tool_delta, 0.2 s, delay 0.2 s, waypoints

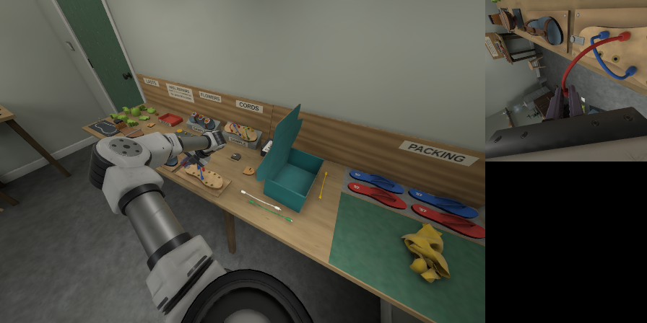R -273 519 557, -75 65 11, 64 76 -10, 11. Base. Camera 664, 0 67 74, 100 0 0

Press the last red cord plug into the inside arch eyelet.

R514525519451542458489 B500499500
